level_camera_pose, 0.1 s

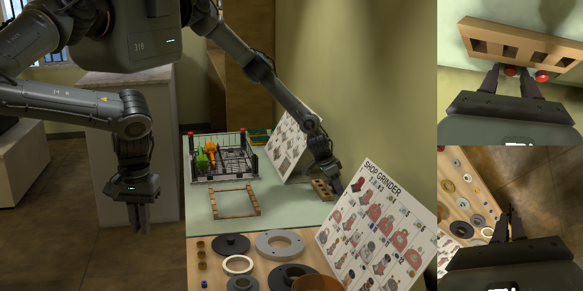R -199 491 842, -1 100 0, -98 -1 19, 12. L 425 725 1470, 41 91 4, -9 0 100, 46. Base. Camera 742, -2 34 94, 100 4 0
R450623460499600500402499519012 L606681617541591504491500600046 B500500500

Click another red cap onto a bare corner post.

L606681617541591504490500600008
